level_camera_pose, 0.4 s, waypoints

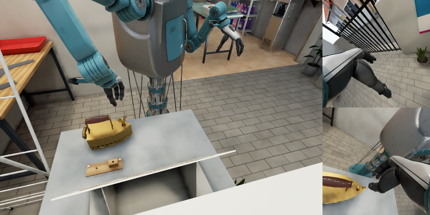R -183 411 533, 0 100 0, 18 0 98, 24, tips 15 27 124, 21 66 125, 4 67 125. L 376 377 928, 0 100 0, -87 0 49, 96, tips 15 12 123, 21 -106 124, 4 -106 125. Base. Camera 618, -1 65 76, 100 1 0
R454603383500600500518500598024t500500500i500500500m500500500 L594594482500600500413500549096t500500500i500500500m500500500 B500500500

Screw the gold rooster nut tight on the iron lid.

done
